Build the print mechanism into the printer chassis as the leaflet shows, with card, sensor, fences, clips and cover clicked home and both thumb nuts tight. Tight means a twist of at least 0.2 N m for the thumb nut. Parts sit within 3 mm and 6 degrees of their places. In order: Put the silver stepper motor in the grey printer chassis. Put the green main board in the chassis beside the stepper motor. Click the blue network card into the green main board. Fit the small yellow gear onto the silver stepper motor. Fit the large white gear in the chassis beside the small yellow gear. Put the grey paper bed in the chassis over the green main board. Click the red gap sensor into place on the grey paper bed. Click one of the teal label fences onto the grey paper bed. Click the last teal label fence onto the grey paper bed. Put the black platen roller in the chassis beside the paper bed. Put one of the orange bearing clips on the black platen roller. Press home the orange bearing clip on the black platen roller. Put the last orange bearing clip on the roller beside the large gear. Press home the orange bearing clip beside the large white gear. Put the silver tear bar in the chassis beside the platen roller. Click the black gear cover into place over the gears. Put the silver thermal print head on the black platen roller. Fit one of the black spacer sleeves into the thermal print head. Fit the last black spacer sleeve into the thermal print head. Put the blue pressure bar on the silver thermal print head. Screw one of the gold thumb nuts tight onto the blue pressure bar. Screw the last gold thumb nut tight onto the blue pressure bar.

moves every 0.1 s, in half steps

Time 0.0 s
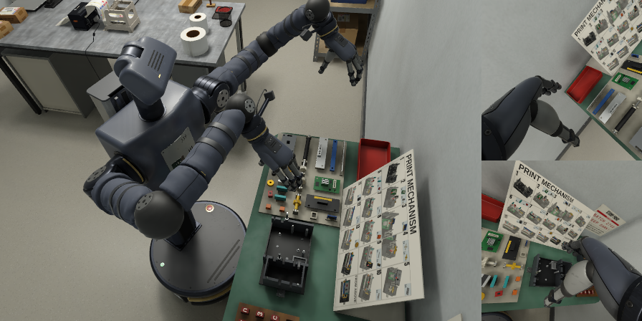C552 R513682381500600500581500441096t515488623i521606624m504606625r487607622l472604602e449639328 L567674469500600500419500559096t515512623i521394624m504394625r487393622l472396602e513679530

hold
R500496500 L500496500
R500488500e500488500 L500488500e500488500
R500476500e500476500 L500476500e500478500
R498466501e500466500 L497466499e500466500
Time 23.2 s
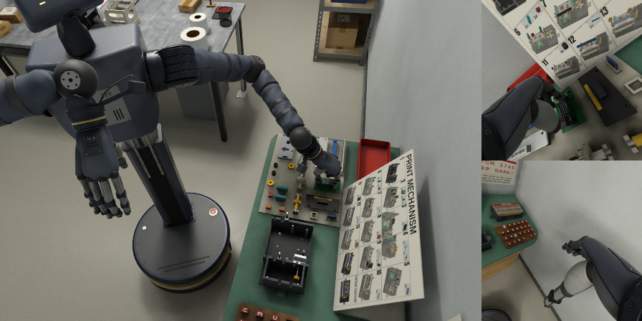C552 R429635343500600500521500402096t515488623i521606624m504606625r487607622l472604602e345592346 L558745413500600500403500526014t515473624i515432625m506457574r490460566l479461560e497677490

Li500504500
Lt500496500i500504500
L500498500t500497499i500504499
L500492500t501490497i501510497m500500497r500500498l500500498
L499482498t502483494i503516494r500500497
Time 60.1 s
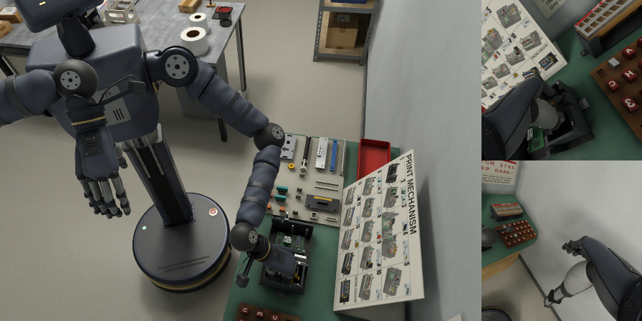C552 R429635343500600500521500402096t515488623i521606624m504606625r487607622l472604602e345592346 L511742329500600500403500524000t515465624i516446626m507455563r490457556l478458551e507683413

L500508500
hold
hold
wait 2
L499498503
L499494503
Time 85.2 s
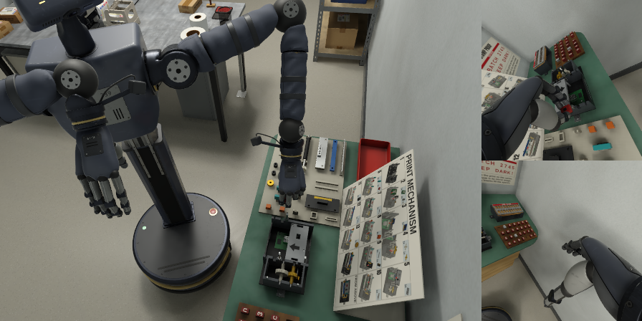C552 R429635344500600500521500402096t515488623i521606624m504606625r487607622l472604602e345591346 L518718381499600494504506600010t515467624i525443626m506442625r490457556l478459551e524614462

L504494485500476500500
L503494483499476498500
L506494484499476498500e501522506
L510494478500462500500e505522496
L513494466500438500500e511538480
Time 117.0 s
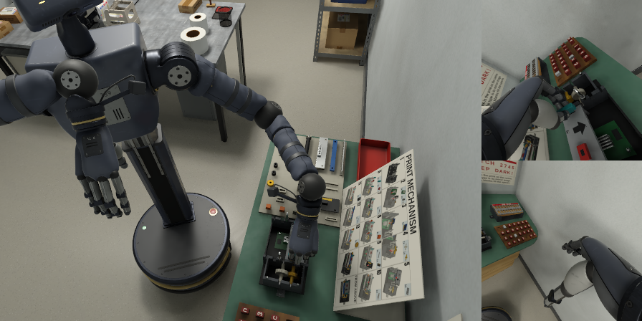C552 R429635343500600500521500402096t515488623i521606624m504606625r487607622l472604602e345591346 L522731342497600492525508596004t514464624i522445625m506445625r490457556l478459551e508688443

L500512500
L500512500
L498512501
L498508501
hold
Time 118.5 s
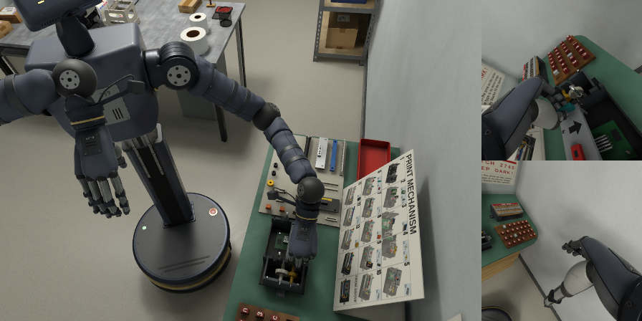C552 R428635343500600500521500402096t515488623i521606624m504606625r487607622l472604602e345591346 L521735341497600491526509596003t513463623i521445625m503444625r490457556l478459551e507690443

L501496502
L499494503
hold
hold
hold
Lt505472487i499516493m502514493
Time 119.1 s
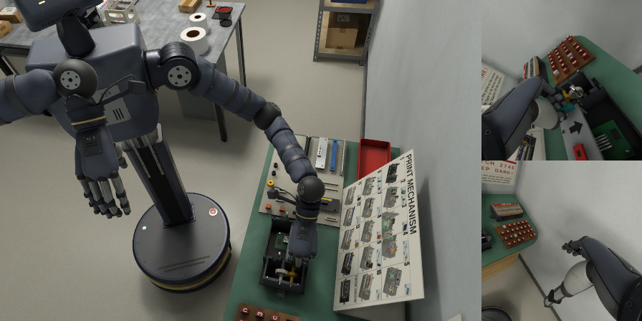C552 R429635343500600500521500402096t515488623i521606624m504606625r487607622l472604602e345591346 L521734341497600492526508596003t513463623i521445625m503444625r490457556l478459551e508689443

Lt501490497i500506498m501505498
Lt500501500i499499500m499499500
Lt499502500i498498500m497498500
L500496500t500502500i499497500m498497500
L500490500t500503500i499496500m499496500
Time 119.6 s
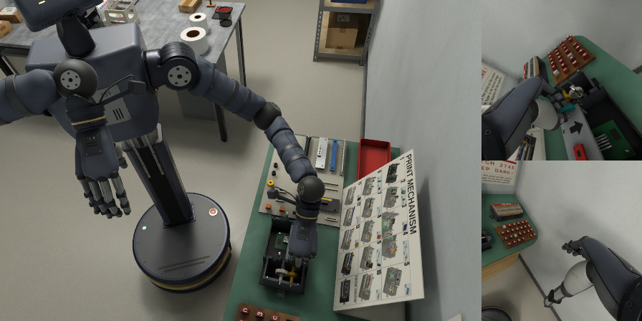C552 R429635343500600500521500402096t515488623i521606624m504606625r487607622l472604602e345591346 L521734341497600492525508596009t513466624i521442626m503442625r490457556l478459551e508689443

L500484500t501510500i501489500m500490500r500501502l500500503
L501478502t501508500i502490500m502491500r500502506l500501503
L502470514500496500500r500501505l501502506
L506464532500488500500i502498500m502498500r500501503e506492537
L513470558500476500500t501500501r500500502l500500503e499492566
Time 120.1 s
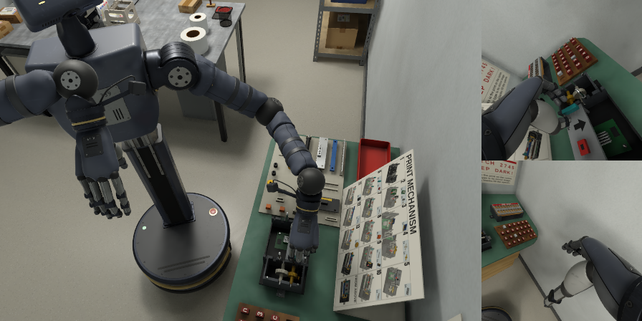C552 R429635343500600500521500402096t515488623i521606624m504606625r487607622l472604602e345591346 L522728344498600492523508597027t514474624i523432626m505432625r490459561l479460556e509687447

L518478584500466500500m501500500r500500502l500500502e488492591
L521488607501458502500r500500502l500500502e470498605
L525496618501454502500r500500502e449508611
L526504622502452499500r500500502e430514604
L527508624502450499500r500500502
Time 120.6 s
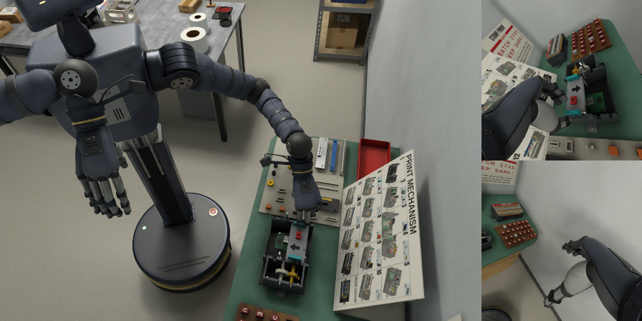C552 R429635344500600500521500402096t515488623i521606624m504606625r487607622l472604602e345591346 L528724373501600491483509598027t515474625i524432626m506432625r490459564l479461559e499688475

L527514624503450501500
L527518624503450501500
L527520624502450499500
L527522624502450499500
L526524622503450501500
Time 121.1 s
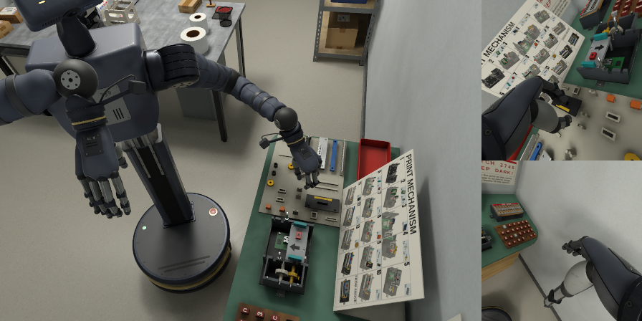C552 R429635343500600500521500402096t515488623i521606624m504606625r487607622l472604602e345591346 L535727403504600493444508582027t515474625i524432626m506432625r490459566l479460559e473690494

L526528622503450501500
L526532622502450499500
L525534618500452500500
L523534610501454502500
L523536599503458501500
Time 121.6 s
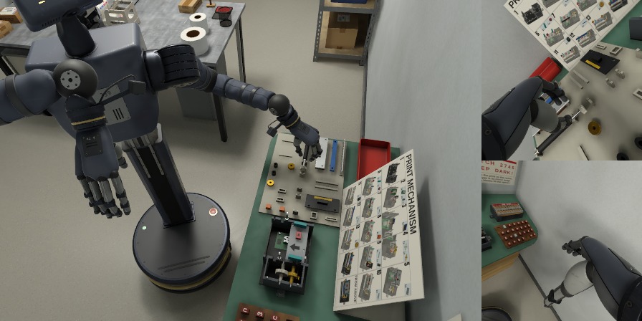C552 R429635343500600500521500402096t515488623i521606624m504606625r487607622l472604602e345591346 L543736439506600496411507545027t515474625i524432626m506432625r490459566l479460559e453692498

L519538581502466499500
L513538562500476500500
L507538534500486500500
L502534510
L500522500
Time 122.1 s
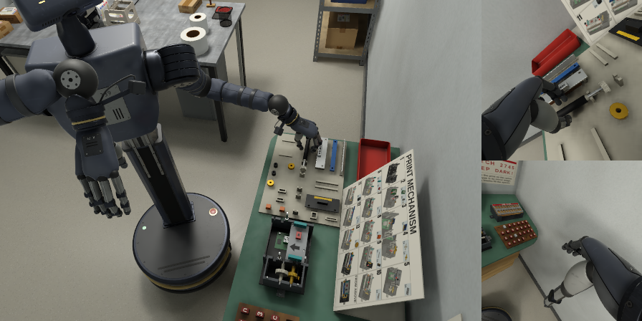C552 R429635343500600500521500402096t515488623i521606624m504606625r487607622l472604602e345591346 L546745453507600497404507526027t515474625i524432626m506432625r490459566l479460559e447695495

hold
hold
hold
Lt500494500i500506500m500505500
L498498501503498501500
Lt500494500i500506500m500505500
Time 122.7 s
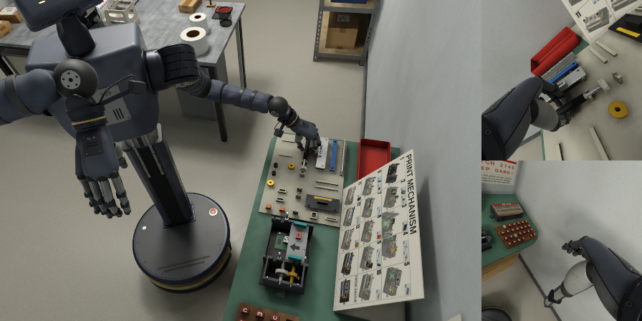C552 R429635343500600500521500402096t515488623i521606624m504606625r487607622l472604602e345591346 L546746453507600498404507526019t515470625i524436626m506436625r490459566l479460559e447696495

L500498500500502500500t500494500i500507500m500505500
Lt500495500i500506500m500505500
L500500500500500500500t500499499m500505500
Lt500496499m500501500
Lt501488496i499507497m500503498r500500499l500500499
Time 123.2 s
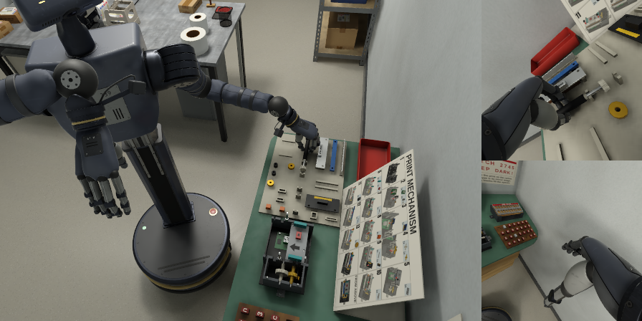C552 R429635343500600500521500402096t515488623i521606624m504606625r487607622l472604602e345591346 L546746453507600498404507526013t515468625i524441626m506440626r490459566l479460559e447695495

L498496501t502480494i498509497m500506497r500500497l500500497
L500492500t502476492i498511496m500508496l501500497
L500484500t502478492i498512496r500500497
L499476498i498513495m499509496r500500497l501499498
L495468489l500500498
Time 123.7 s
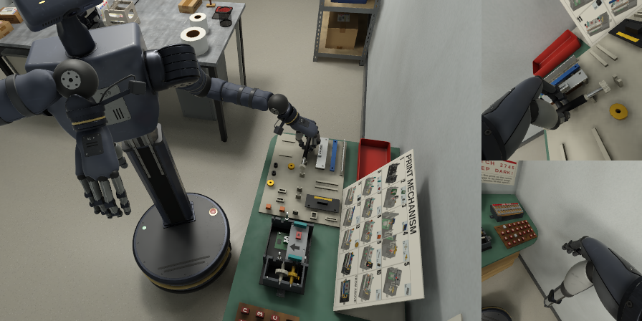C552 R429635343500600500521500402096t515488623i521606624m504606625r487607622l472604602e345591346 L546743453507600498404507526010t515466625i525441626m507440625r490459562l479460556e447695496

L489460476r500500497l500500498
L483452457499500498500i497512496l500500498
L477448440498500496500t504479492r500499497l500499498
L471446425500500496500
L469446417500500496500
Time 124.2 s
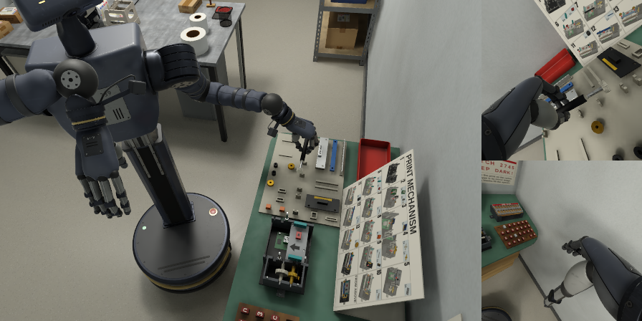C552 R429635343500600500521500402096t515488623i521606624m504606625r487607622l472604602e345591346 L541730440509600498404509526010t515466624i524441626m506440625r490459558l479459553e447698492

L468448414498500495500r500499498l500499498e521520473
L467450412498500495500e544502496
L464454411498500496500e565492504
L464458411498500496500e563506478
L465462408498502496500e551526447
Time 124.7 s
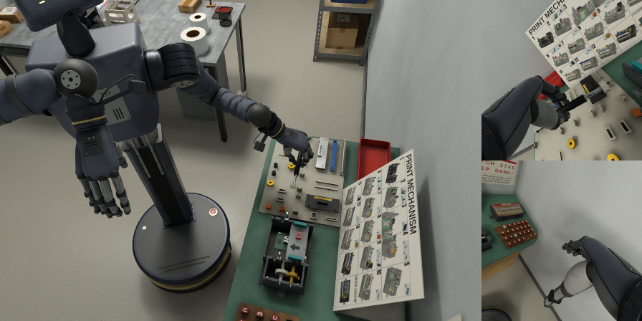C552 R429635344500600500521500402096t515488623i521606624m504606625r487607622l472604602e345591346 L531716413515599496405515526010t515466624i524441626m506440625r490458556l478458551e459700487

L464464404498502496500e545534429
L464466404498500495500e545534419
L464470404498500495500e541530411
L461476403498500496500e535526407
L461484403498500496500e527520404
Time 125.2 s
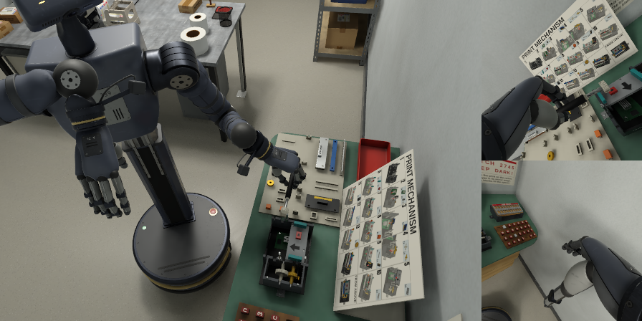C552 R429635343500600500521500402096t515488623i521606624m504606625r487607622l472604602e345591346 L521709387519598495405520525010t515466624i524441626m506440625r490458556l478458551e471709465

L463494403498500495500
L462504401498502495500
L462520405498502496500e505508428
L466540414498500496500e500504447
L475562434498500496500e486506473
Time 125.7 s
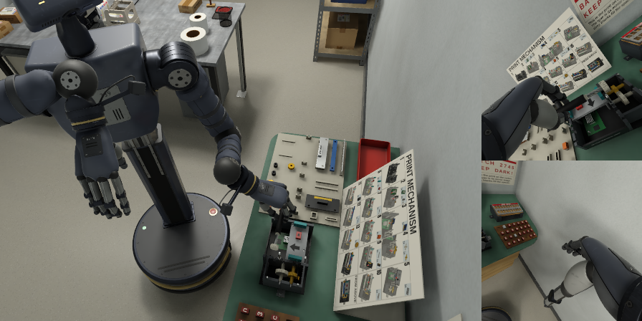C552 R429635343500600500521500402096t515488623i521606624m504606625r487607622l472604602e345591346 L513713364524597494406524525010t515466624i524441626m506440625r490458556l478458551e473712444

L482576455e478508495
L490576478e479506512
L496568495e485504520
L498552501
L500536500499500498500
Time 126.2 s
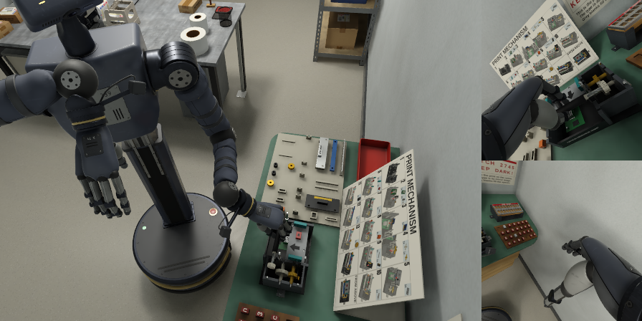C552 R429635343500600500521500402096t515488623i521606624m504606625r487607622l472604602e345591346 L510732357524597493407525525010t515466624i524441626m506440625r490458556l478458551e468713445

L500518500
hold
hold
hold
L501500502498498501500
L502502504495496502500
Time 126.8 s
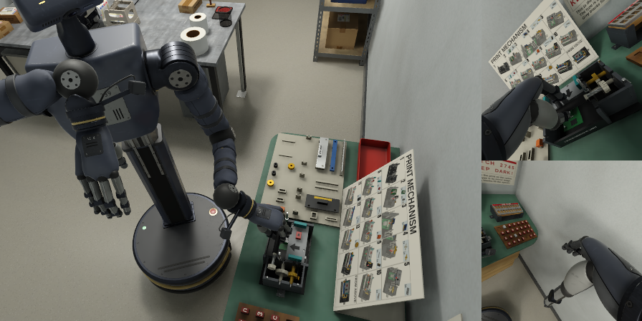C552 R429635343500600500521500402096t515488623i521606624m504606625r487607622l472604602e345591346 L510734357525597493406526524010t515466624i524441626m506440625r490458556l478458551e468713446

L501504502494496501500
L500508500
L498510501
L499510503
L500512500
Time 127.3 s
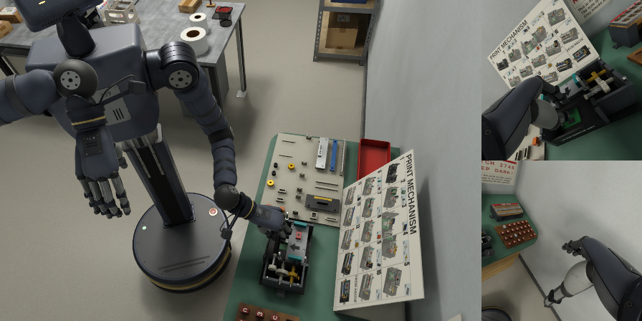C552 R429635343500600500521500402096t515488623i521606624m504606625r487607622l472604602e345591346 L510736358525596491406526522010t515466624i524441626m506440625r490458556l478458551e466714447

L500512500
L500510500
L500510500
L500510500
L498510501
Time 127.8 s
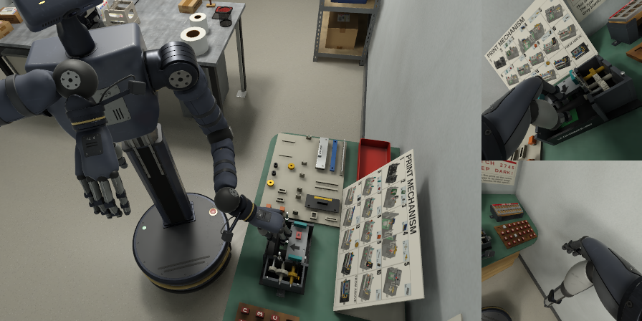C552 R429635343500600500521500402096t515488623i521606624m504606625r487607622l472604602e345591346 L510739358525596491406526522010t515466624i524441626m506440625r490458556l478458551e466714447

Lt504479493i497513495r499499500
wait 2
Lt504481494i498512496
Lt502492497i499505498m500504498
Lt500501500i500499500m500499500
Lt500502500i500498500m500498500
L500498500t500503500i500497500m500497500
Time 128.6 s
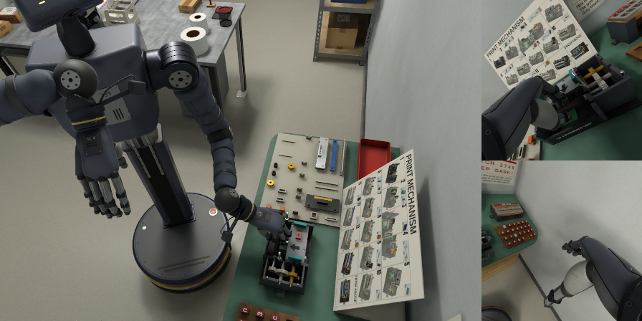C552 R429635343500600500521500402096t515488623i521606624m504606625r487607622l472604602e345591346 L510740358525596491406526522014t514468625i523439626m506439625r490457556l478458551e466714447

L502492499t500504500i500497500m500496500
L502484499t500505500i500493500m500494500r500501502l500501501
L500478500i500495499m500497500r500500504l501502505
L500474500t501502500i500497499r500501504l500501504
L500470500i500500499r501503504l500501503e511498495
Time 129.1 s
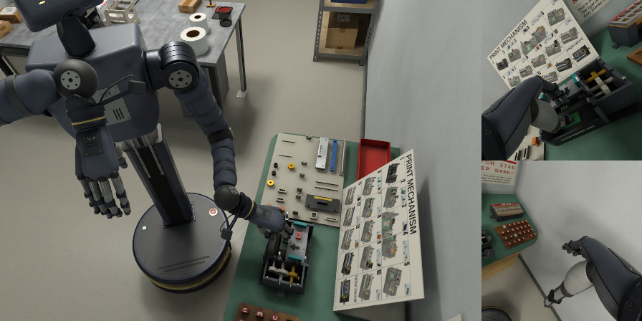C552 R429635343500600500521500402096t515488623i521606624m504606625r487607622l472604602e345591346 L510736357525596491406526522025t514473625i523433625m506433625r490458560l478460554e466714446

L500480500r500502504l501502503
Lr500502504l501502503
Lr500500502
Lr500500502l500500502
hold
Lt500504501i500494502m500504498l500499501
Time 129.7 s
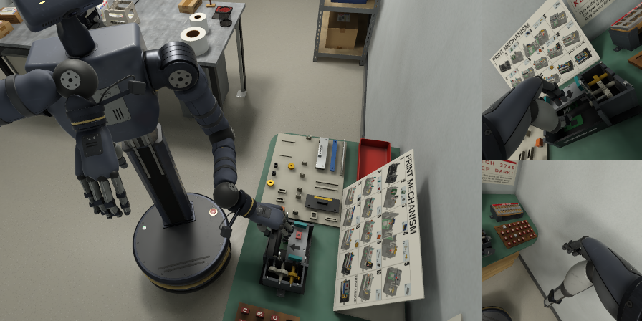C552 R429635343500600500521500402096t515488623i521606624m504606625r487607622l472604602e345591346 L510733357525596491406526522024t515473625i523433625m506434625r490460565l479462559e467713446

Lt500516502i498481503m499516486l500499501
Lt500529501i497469501m499521469r500500501
Lt500533498i493469497m500519460
Lt500525496i494479495m501507466
Li495491497m501501481
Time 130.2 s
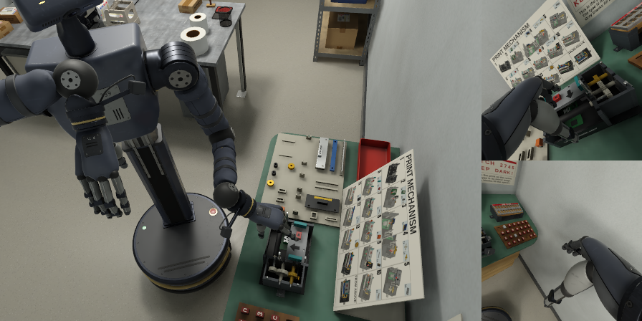C552 R429635343500600500521500402096t515488623i521606624m504606625r487607622l472604602e345591346 L510733357525596491406526522064t515507625i517397625m505457583r490460566l478461560e467713446

Lm501500492
Lm500500496
Lm500500498
hold
L501498502t500491501i500504501
L501488502t500483502i500511502
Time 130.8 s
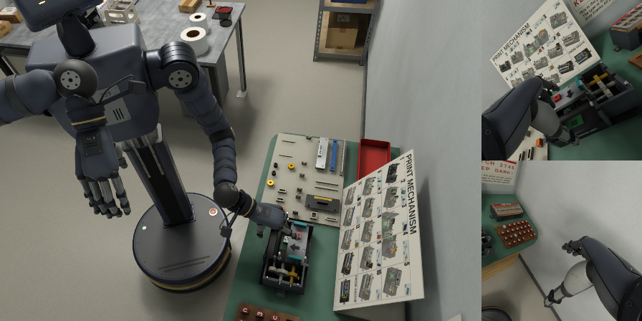C552 R429635343500600500521500402096t515488623i521606624m504606625r487607622l472604602e345591346 L510733358525596491406526522065t515508624i515397625m506457574r490460566l478461560e467713446

L499478503501504502500t500484501i500512501
L501468506503510501500t500488500i500513500
L503460512506514499500t500489500i500511500
L505456520512526501500t500486500i500512500
L506456528514538502500t500486500i500512500
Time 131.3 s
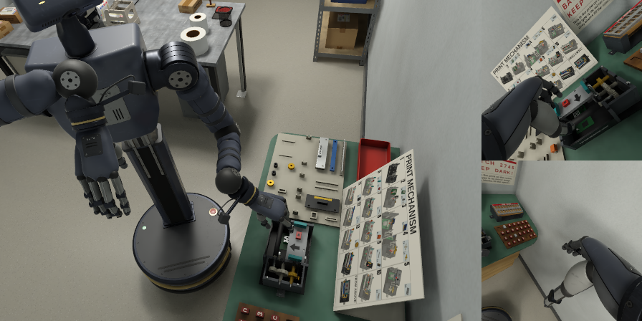C552 R429635343500600500521500402096t515488623i521606624m504606625r487607622l472604602e345591346 L511723361522597493411523539033t515486625i515418626m506457574r490460566l478461560e472712448

L507462534515546500500t500489500i500511500e563466557
L508468538518548496500t500491500i500512500
L508476538517550494500t500500499i500503500
L506484537517550494500t501493498i501510498m500500498r500499498l501500498
L505492535518550492500t500501500i500502500m500499500r500499500l501500500
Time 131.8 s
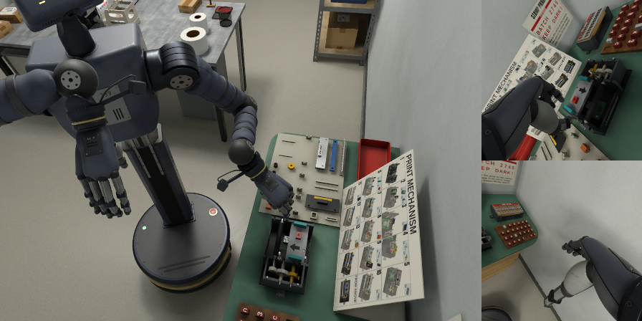C552 R429635343500600500521500402096t515488623i521606624m504606625r487607622l472604602e345591346 L513716371525597498440517578016t515475623i516431625m506457573r490460565l479461559e488700466

L505498535516552491500t500493499i500508498m500500499r500500499l500500499
L504506538515552489500t499501501i499500501m500500501r500500501l500500501
L505512540514550487500t500497500i500503500
L506520539511550486500t501491498i501509498m500500498r500500498l500500499
L505532540511552484500t500498500i500502500m500500501r500500501l501500500
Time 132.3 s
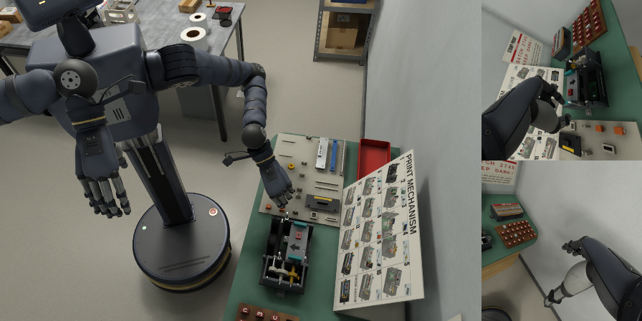C552 R429635343500600500521500402096t515488623i521606624m504606625r487607622l472604602e345591346 L515719381536593496485509599006t516469623i516438624m506457573r490460565l479461559e497681485

L504546538508550483500t500503501i499497501m500500501r500500501l500500501
L505558535506548484500l500500501
L504564529503538488500
L503564521502526490500t500501500
L501560513502516495500
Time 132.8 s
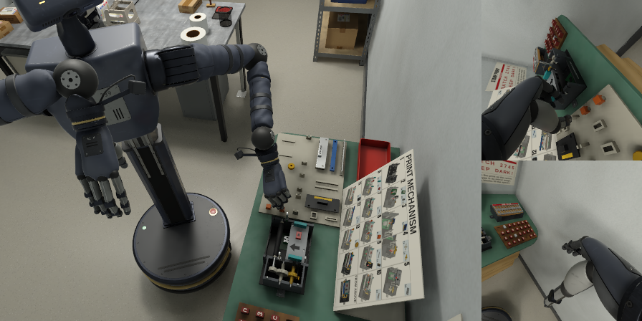C552 R429635343500600500521500402096t515488623i521606624m504606625r487607622l472604602e345591346 L516735389544589487521504598014t515474624i515433626m506457574r490460566l479461560e499668494

L499552507501510497500
L499544503499506498500
L501536502
L501528502
L498520501
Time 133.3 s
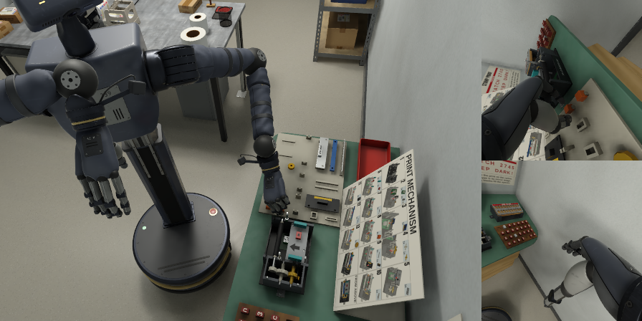C552 R429635343500600500521500402096t515488623i521606624m504606625r487607622l472604602e345591346 L516745390545588485525504597014t515474624i515433626m506457574r490460566l479461560e498671493

L498512501
hold
hold
hold
L499498498500502500500t500495500i501506500
hold
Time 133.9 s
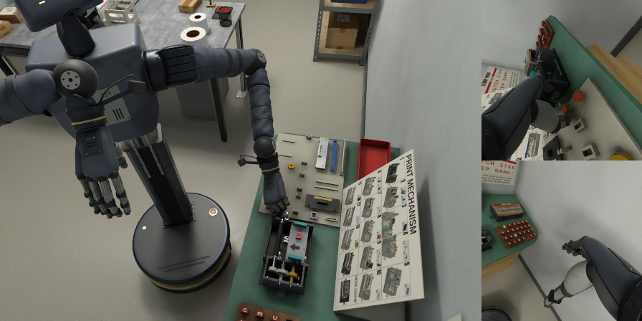C552 R429635343500600500521500402096t515488623i521606624m504606625r487607622l472604602e345591346 L516746389544588485526504596011t515472624i516435626m506457574r490460566l479461560e498672492

L502500499t500495500i501506500
Lt500496500i500506500
Lt500496500i500506500
L498500501502502499500t500496500i500506500
Lt500497499i501505498r500500499
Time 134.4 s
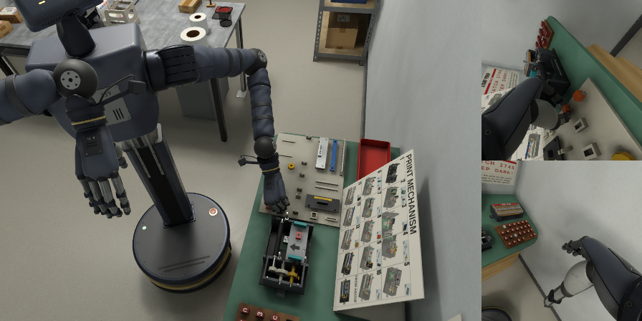C552 R429635343500600500521500402096t515488623i521606624m504606625r487607622l472604602e345591346 L516746389545588485527503596004t515468625i516441627m506457574r490460566l479461560e499671492

L500500500500500500500t501491497i502510496m500500497r500500497l500500498
L500496500t501486495i502514494l501500497
L500490500t501485495m500500497r500500497
L500484500t501485495i502514495m500500497r500500497l501499497
L500478500m500500497r500500497
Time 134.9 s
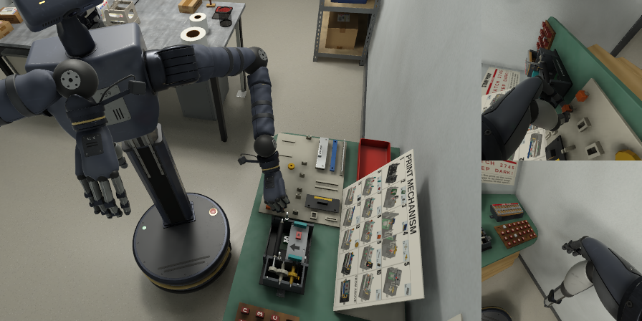C552 R429635343500600500521500402096t515488623i521606624m504606625r487607622l472604602e345591346 L516744389544588485527503596002t515467624i516443626m506456570r490460562l479460556e499670492

L499466498m500500497r500500497l500500498
L499452492m500500497r500500497l500500498
L499434483
L497420475m500500497r500499497l500499498e515482495
L497410464e505508491
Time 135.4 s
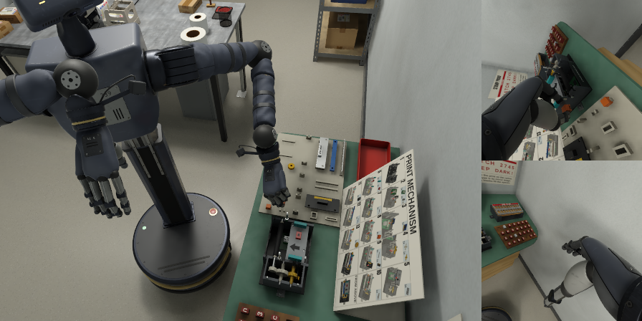C552 R429635343500600500521500402096t515488623i521606624m504606625r487607622l472604602e345591346 L516727385544588485526503596002t515467624i516442626m506456566r490459558l479460553e503664492

L496414456t502486496m500500497l500499498e503530477
L493454450e511536462
L494504452m500499498r499499499l500499499
L500542470
L500558489
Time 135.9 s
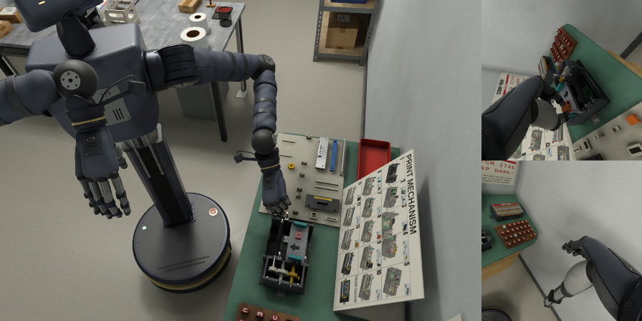C552 R429635343500600500521500402096t515488623i521606624m504606625r487607622l472604602e345591346 L515724374544588485526503596003t515467624i516442626m506455563r490458556l478458551e505672484

L498552501m500500499r500498499
L497536503
L498520501
hold
hold
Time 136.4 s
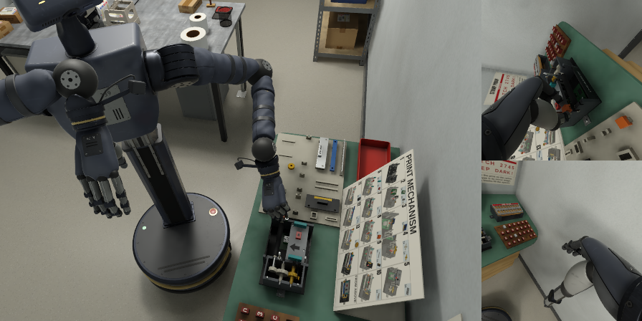C552 R429635343500600500521500402096t515488623i521606624m504606625r487607622l472604602e345591346 L515731375544588485526503596003t515467624i516442626m506455563r490457556l478458551e503676483

hold
hold
L501500502498498501500
L500502500
L500506500
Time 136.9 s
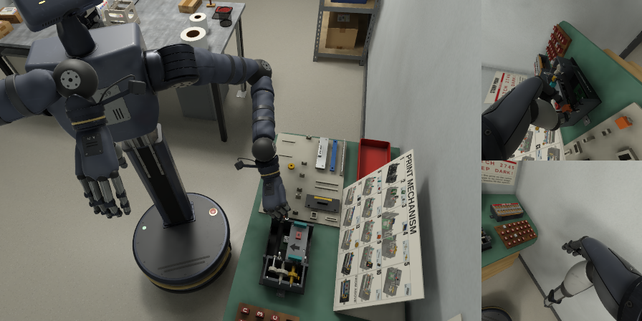C552 R429635343500600500521500402096t515488623i521606624m504606625r487607622l472604602e345591346 L515732375544588484526504597003t515467624i516442626m506455563r490457556l478458551e502677483

L500510500
L500512500
L500510500
L500510500
L500510500
